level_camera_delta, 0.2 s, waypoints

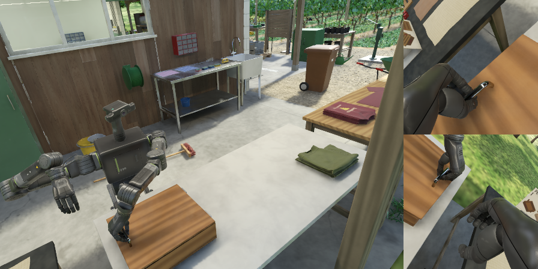R -633 729 797, 0 100 0, 59 0 -81, 45, tips 15 17 124, 21 77 125, 4 77 125, -13 77 122, -27 79 109. L -409 844 722, 17 98 13, 87 -21 44, 0, tips 13 -40 124, 17 -51 125, 4 -48 123, -13 -47 122, -30 -50 109. Base. Camera 982, -4 47 88, 100 9 0

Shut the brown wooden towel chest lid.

R500500500500500500499t500500500i500500500m500500499l500500500 L502501500500499500500t497481492i503515494m500502500r500501500l503504498 B500500500
